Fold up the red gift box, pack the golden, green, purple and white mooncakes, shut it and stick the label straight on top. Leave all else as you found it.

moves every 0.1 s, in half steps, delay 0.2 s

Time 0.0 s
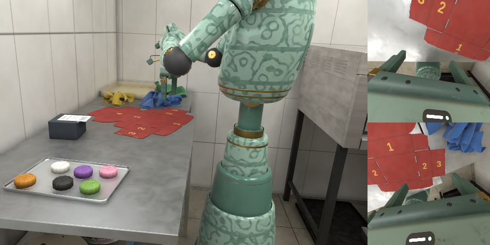C517 R482557650500600500530500595110e536528610 L485567560500600500528500596110e495522489

hold
B497497496
B490491488
B481484478
B476480471
R508498503 B476480471
B482484478
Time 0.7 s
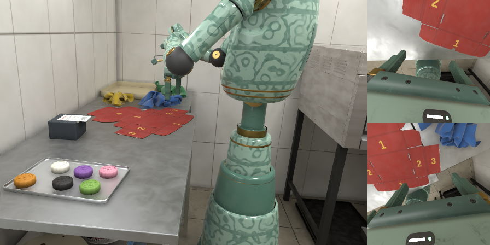C517 R492557657501600500534500594110e543528614 L491567567500600500532500595110e498522493

B491492489
hold
hold
hold
hold
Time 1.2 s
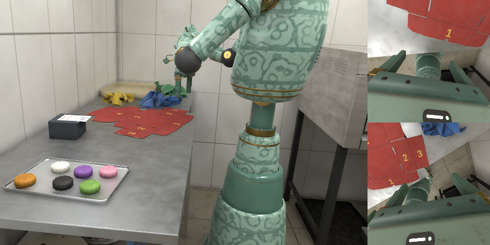C517 R506557664500600500539500592110e556528619 L500567574500600500537500593110e503522502

hold
hold
hold
hold
hold
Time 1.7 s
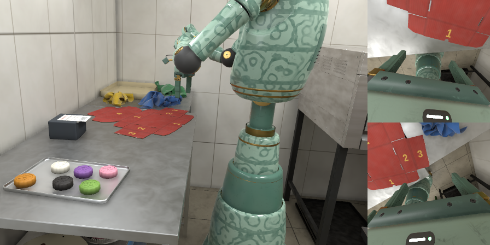C517 R506557664500600500539500592110e556528619 L500567574500600500537500593110e503522502

hold
L491498500
L470492502498502501500
L438482507494502501500e469470518
L407468512491504500500e452450529
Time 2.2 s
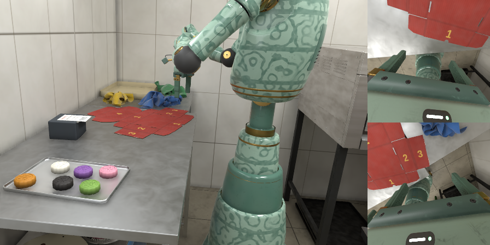C517 R506557664500600500539500592110e556528619 L499566575500600500538500593110e503522502

L381450515493502499500e444432536
L365428514496502500500e443418537
L358404513500500500500e443406539
L366390511504498498500e451400535
L377378510508498498500e458396531
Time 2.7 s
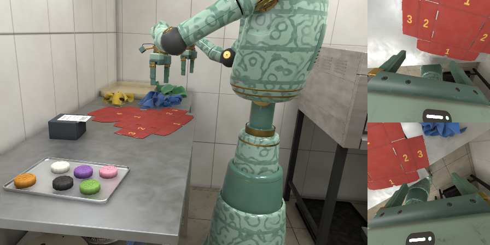C517 R506557664500600500539500592110e556528619 L471554578500600494540505592110e491508510

L395378507512498498500e468404526
L421392505513498500500e480422517
L447418503512498501500e488442511
L471452501
L488478499
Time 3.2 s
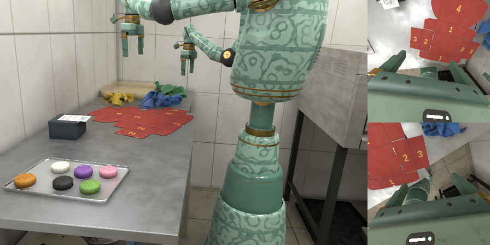C517 R506557664500600500539500592110e556528619 L444525580502600503538496592110e482483518

L497494499501500502500
hold
hold
hold
hold
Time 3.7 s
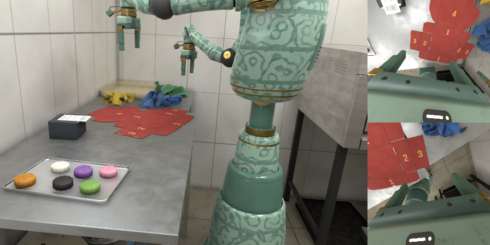C517 R506557664500600500539500592110e556528619 L441520580502600505538495592110e481479518

hold
R501498502503498501500
R498494505504492500500 L502500499
R497492511509486500500
R493488517514482502500
R491484523517476502500e501502502
R489478526522470502500e498500501
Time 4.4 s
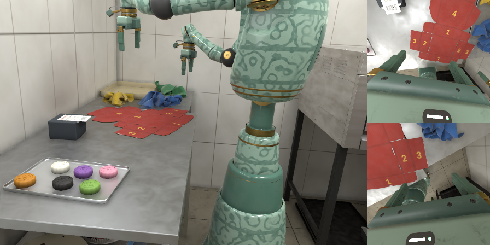C517 R505556666500600505532495595110e556528620 L441521580502600505538495592110e481479518

R484472529526464502500e500502504
R476468531530460502500e505502509
R470462534535456502500e506502511
R461454534539452502500e506504512
R453446531544446502500e506506512
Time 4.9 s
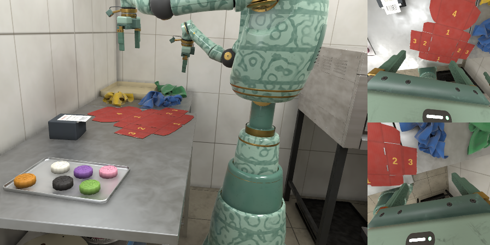C517 R500549673494596526502474597110e556528621 L441521580502600505538495592110e481479518

R443438525549442504500
R434428516553440506500
R425420503557438506500
R418412489560436507500
R411404468564432510500
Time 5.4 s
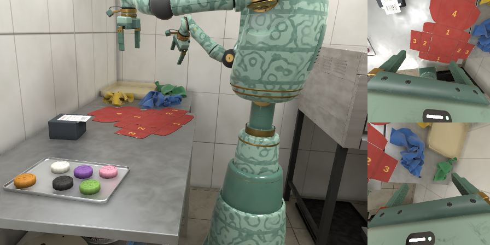C517 R485533680470578556460437566110e558529625 L441521580502600505538495592110e481479518

R410398443568430514500
R411388420574428516500
R426362415588432517500e513502529
R450330434612446516500e508494545
R463332456620468518500e499486550
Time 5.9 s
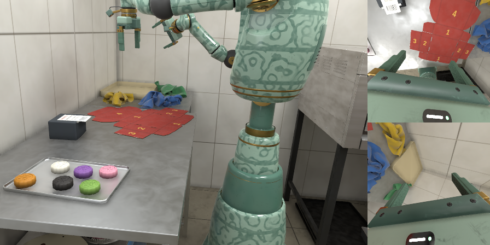C517 R462507667427535559448415487110e560530630 L441521580502600505538495592110e481479518

R460364462609482520500e491482543
R453400450598484519500e487480532
R450424427597482517500e487480527
R452450408595478514500e487478527
R455478393597474508500e487478527
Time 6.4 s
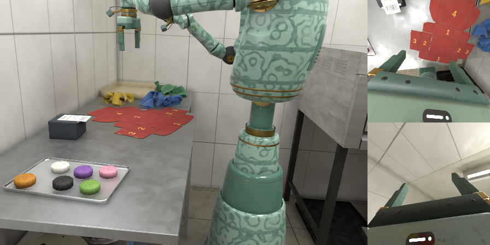C517 R450472653413472541470464411110e559526640 L441521580502600505538495592110e481479518

R458510384598470501500e487478527
R461544383597466495500
R467578389597464488500
R474610403596464481500e487472527
R486624422593462479500e486472521
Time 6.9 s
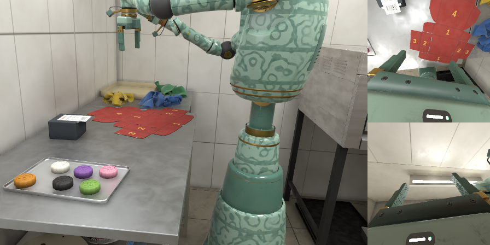C517 R439473624411458483496546411110e555520646 L441521580502600505538495592110e481479518

R500612428583458477500e478464523
R517580433575454479500e471452526
R528558445569452480500e467444524
R537552463564454480500e468440521
R542552485564458480500e472442519
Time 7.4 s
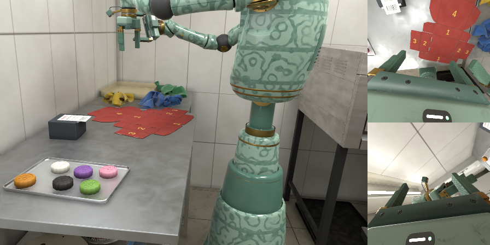C517 R438499604424506435531591471110e550512652 L441521580502600505538495592110e481479518

R544550506561462479500e473442518
R543548527561466479500e477444517
R541540544560470480500e480444513
R540532558557474479500e483446511
R537524566553478481500e485450510
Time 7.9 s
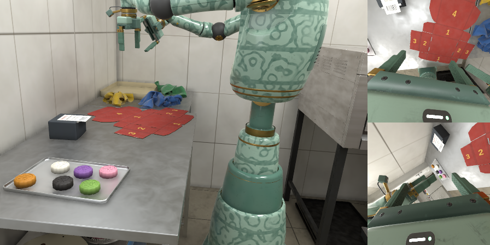C517 R449513604454556431546581535110e543498657 L441521580502600505538495592110e481479518

R536516574552480482500e487452509
R534508577548482484500e489456508
R530502579545486483500e492458506
R529502577542488485500e495464507
R529502573537488485500e496472505
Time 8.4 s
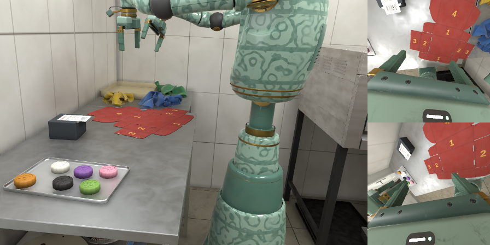C517 R457518620475585454546552572110e540486660 L441521580502600505538495592110e481479518

R530506570533488485500e498480505
R529506564529490487500e498486505
R524506555526492489500
R520504543519492490500
R516502535516494492500
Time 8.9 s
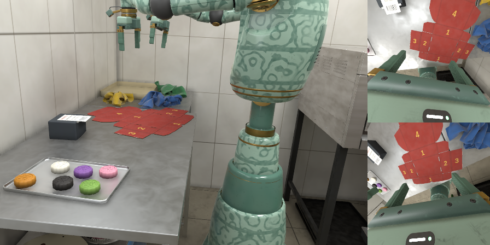C517 R466520640492598485541517589110e540480662 L441521580502600505538495592110e481479518

R510500524511496494500
R507500514507498496500
hold
hold
hold
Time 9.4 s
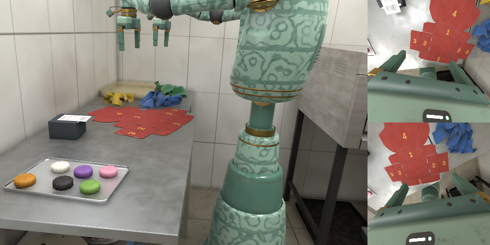C517 R469521647498600495538505592110e540477663 L441521580502600505538495592110e481479518

hold
hold
R502498499
hold
R502498499
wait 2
R502502499 L500502500
R502508499e501508502 L500508500e497504499
R500520500e499516503 L502520499e496512497
R500530500e498526505 L502530499e495524496
R500538500e499532507 L500540500e494532497
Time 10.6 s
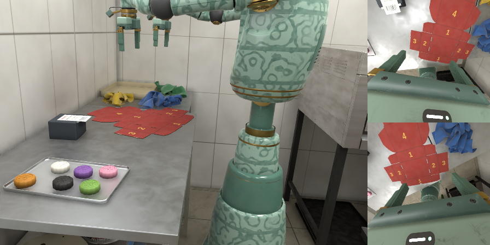C517 R469521647498600495538505592110e540478663 L441521580502600505538495592110e481479518

R500548500e500540509 L500548500e494540497
R500548500e499540507 L501546502e494540497
R503544501e499538507 L502542499e494538497
R502532499e499532507 L502534499e494532497
R502530499e497532506 L502532499499500498500e494530497
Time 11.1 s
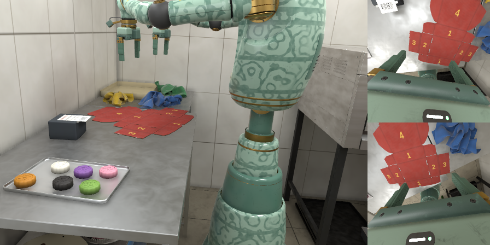C517 R469532647498600495538505592110e540487665 L441532580502600505538495592110e479488517

R502536499e497536508 L502536499e492534497
R500542500e497538508 L500540500e493540495
R500542500e496538509 L500542500e493542495
R500538500e496538509 L500538500e490538494
R502544499e497542511 L502544499e490542494
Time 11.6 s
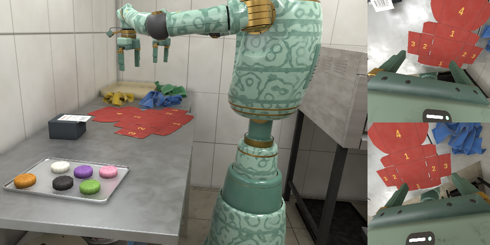C517 R469542647498600495538505592110e539496667 L441542580503600504538495592110e478497516

R502544499e497542511 L502544499e490542494
R500542500e496540509 L500544500e490540494
R500538500e496538509 L500538500e490538494
R502538499499500498500e497536511 L502536499e490536494
R503540501e497538511 L502538499e489538492
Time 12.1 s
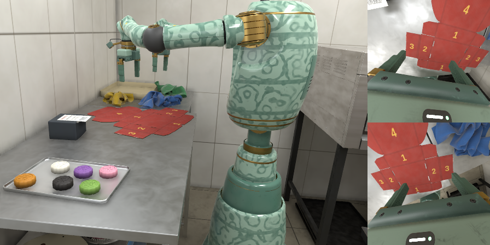C517 R469554647498600495538505592110e539507669 L441554580503600504538495592110e475508515

R502540499e496538513 L502540499e487538493
R500544500e496540513 L500544500e487540493
R500544500e496542513 L500544500e487540493
R502542499e497540515 L502544499e487540493
R502540499e497536515 L502540499e486536491
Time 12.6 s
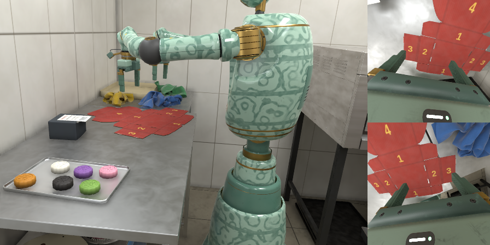C517 R469565647499600495538505592110e538517673 L441565580502600504538495592110e472518513

R502540499e497534515 L503538501e486536491
R502532499e495530516 L502532499e485532492
R502522499501500502500e496522513 L502522499e487520493
Re498508510 L502512499e493508495
L503500501501500502500e498496496
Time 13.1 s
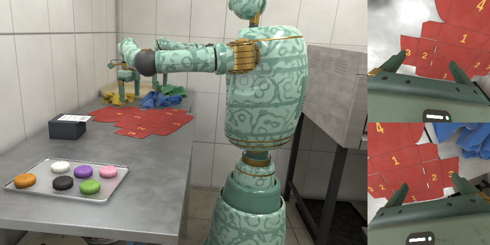C517 R469575647499600495538505592110e536526676 L441575580502600505538495592110e468527511

hold
hold
hold
hold
R495516503 L495514503
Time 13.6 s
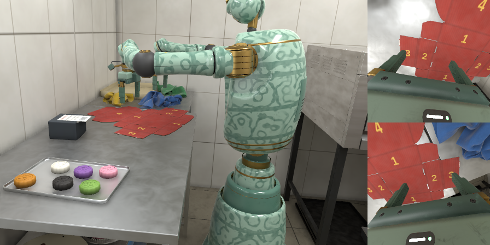C517 R469576647498600495538505592110e536527678 L441577580502600505538495592110e467528510

R487534505500500500497 L487532509500500500497
R473556509 L476554519
R464572512 L468570526500502500495
R463582511500502500500 L465578527
R464586510 L468582526
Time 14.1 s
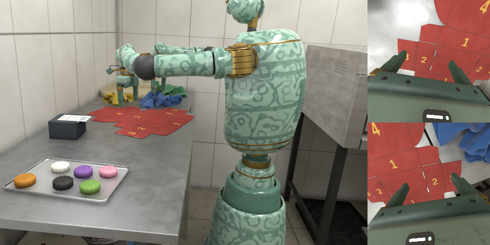C517 R466583648498600495538505592107e535531675 L438583582502600505538495592107e468532514

R474582507 L479580520
R485578501 L490576512
R495560498 L497560506
R499538498 L501538502
R500518500 L500518500
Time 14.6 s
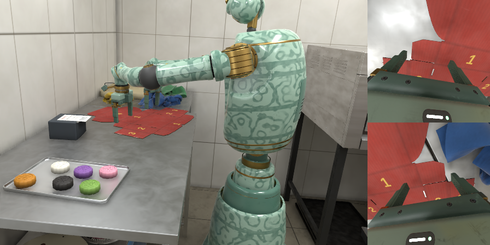C517 R458603650499600495539505592107e530542666 L432602588503600505539495592105e471542526

L502508499500502500500
hold
hold
R498504496 L504504503
R496502493 L505504506
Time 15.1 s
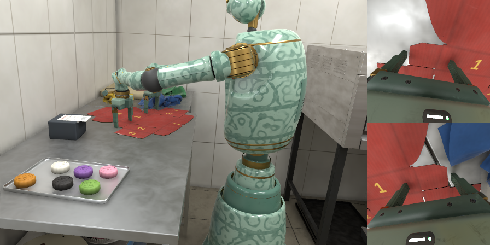C517 R458609650498600496539504592107e529544664 L432608588502600504539496592105e472544527

R494502489 L506502508
R495502487 L506502512
R497500490 L506500511
R498498492 L504498507502500499500
R498492492509500495500 L505492504490500503500
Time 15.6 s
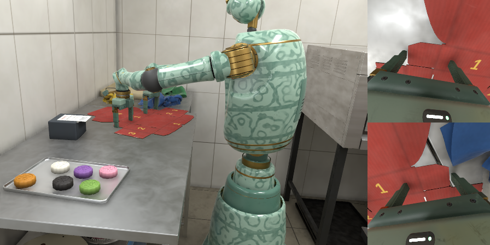C517 R457609649499600497539504592108e528544663 L432608589502600503539496592106e473544528

R498486492520500492500 L505486506480500508500
R496478488528500490500 L506480511472500512500
R495478487530500489500 L506478512472502512500
R496484488519500493497 L506484511481502507500
R497494490505500497500 L505492509
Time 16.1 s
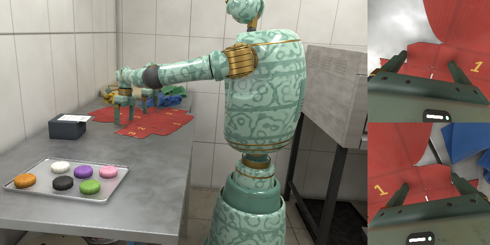C517 R457607648504599510539489591108e525542658 L432606590496599490538511592106e474542535

R498498492 L505498506500500500500
hold
hold
hold
R500502496491498505500 L504502503511500494500
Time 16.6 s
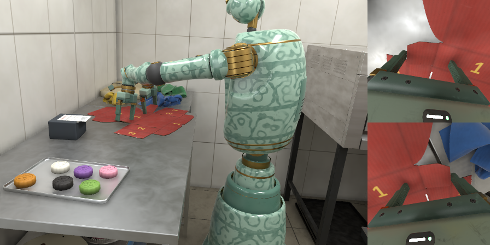C517 R457605648509598519539479590106e522540653 L433604591492598481538521590106e475540540

R502504499481498507500 L503504501519500493500
R501506502478500509500 L503506501520500492500
R501504502478500509500 L502504499520500492500
R505502506476500510500 L499502494524500490500
R507500510474500511500 L496502488528500488500
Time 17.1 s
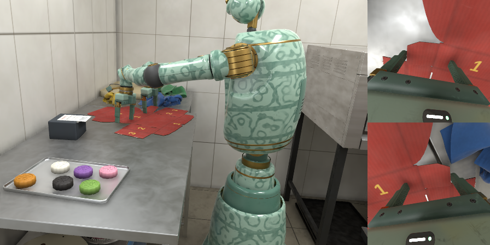C517 R457606648504600509539491592106e524541658 L432605590496600491539510592106e474541535

R505504509476500510500 L497504490526500489500
R501506502478500509500 L501506497522500491500
R499500494476500510500 L504500507524500490500
R496486488474500511500 L506486511526500489500
R494468485481500507500 L507468514517500493500
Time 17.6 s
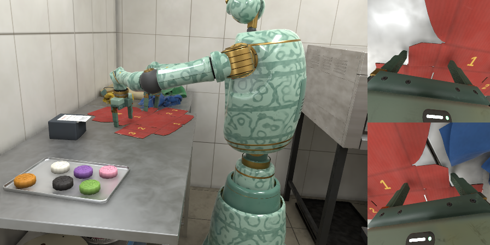C517 R457608650495599488538513591105e531545666 L432607589506599512539487591105e472545524

R492452480492500502490 L508452520507500496490
R488440468498500501500 L515440533
R484444456498500501464 L520444542502500499465
R482462453 L521462545
R484476461498500501477 L516476539502500499478
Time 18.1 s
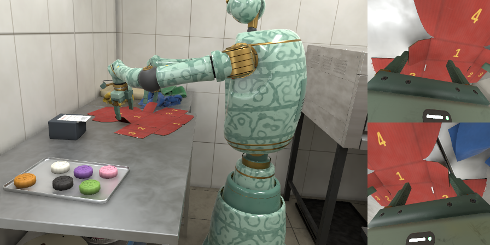C517 R456597645491597478538524589082e532543669 L434596594510597522538476589081e471543522

R489492465 L515492533
R487504466496500502488 L514504531504500498488
R487516471495500503500e492506484 L515516528508500498500
R489522474491500505500e494510489 L512522528510500497500
R492526475491500505500 L513526525510500497500
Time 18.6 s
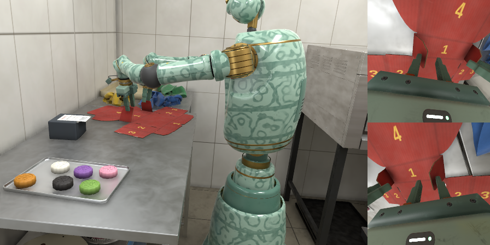C517 R451594636490597476538526589036e528540664 L438593603511596524537474589036e472540529

R492530477490500503500 L512530523509500495500
R496532484490500503500 L506532512509500495500
R500532496489500506500 L502532504510500497500
R503528505491500505500 L500528496510500497500
R505524509493500504500 L498524492508500498500
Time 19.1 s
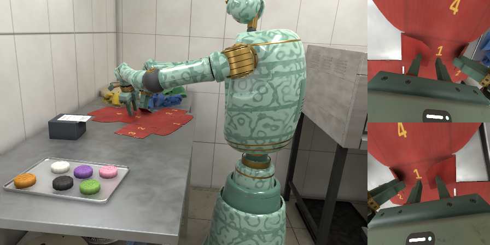C517 R449602630487594468537535586036e527544661 L440600608514594532536465586036e474545531

R504518507 L496516488
R504512507 L497512490
hold
hold
L497508495497500499500
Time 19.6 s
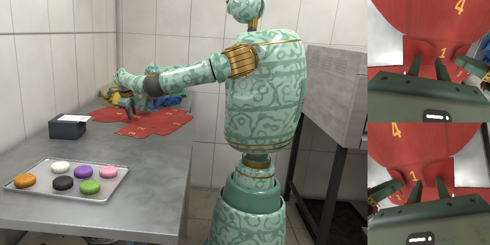C517 R450605631484592463536540585034e529548662 L440604607515592537536460584035e474549529

hold
hold
R505488509 L497488490e492486493
R506466515504500498505 L493466483494500501505e487474484
R513440534507500496500 L485440467492500502500
R526428550512500494513 L481428447488500504513
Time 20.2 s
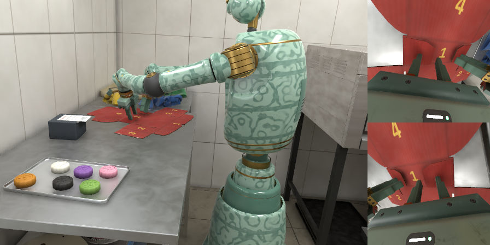C517 R450605632485592464536539585036e530548663 L440604606516592536536461585036e474548528

R539422545517500493500 L494422442486500507500
R552430527519500493518 L519430445481500507518
R577458505519500493500 L551458442480500508500
R599490491519500490513 L578488437479500507513
R609512479518500491500 L591512437482502505500
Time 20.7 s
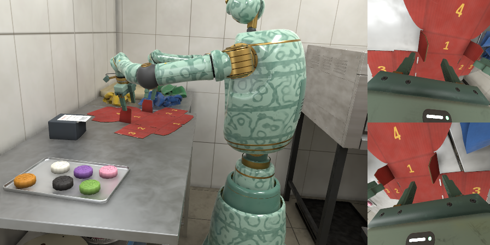C517 R457588641489596474537528588070e534538673 L438587595511596526537472588070e469538518

R610520477516500492509 L594520438484502504510
R606530474511500492500 L594530442486500503500
R603536473508500494509 L593534445488500502508
R602542471508500494500 L594540446492500502500
R600544470506498495504 L590544448492500502504
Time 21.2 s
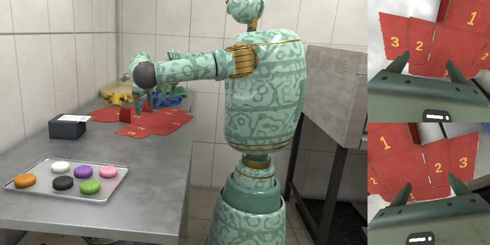C517 R484590637494599489539512591092e546536684 L459589579504599511539488591093e469537501

R579556474504498495500 L574556459
R556568482504500498500 L554568474496500500500
R530564489 L530562489
R511548494 L512546496
R502524499 L502524499
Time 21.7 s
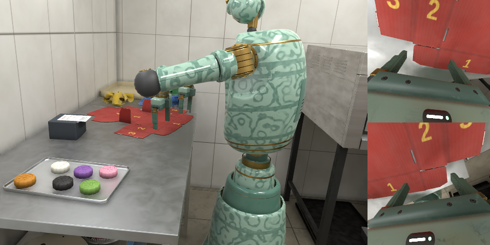C517 R505603630497600495539506592105e554542688 L479602568502600506539494592105e472542492

hold
hold
R499504498 L502502508
R498502496 L501502515
R496502493 L503500519
